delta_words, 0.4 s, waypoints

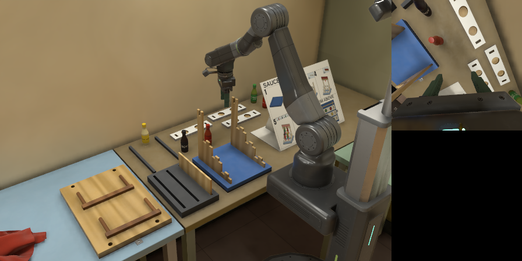R 111 837 1607, 1 100 0, -14 1 99, 69. Base. Camera 1844, -1 53 85, 100 3 0

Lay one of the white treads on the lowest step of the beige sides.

R right 64 down 82 away 102 ccw 23 B500500500
